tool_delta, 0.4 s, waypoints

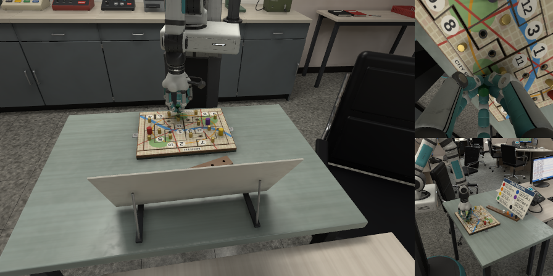R -95 513 843, 0 100 0, -96 0 -26, 12, tips 0 -14 146, 13 -4 147, 8 11 146, -9 12 146, -14 -4 146. Base. Camera 568, 2 62 79, 100 -4 0

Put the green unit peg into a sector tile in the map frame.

R502500511500500500488t500515492i479507486m487485488r511482487l520507487 B500499500
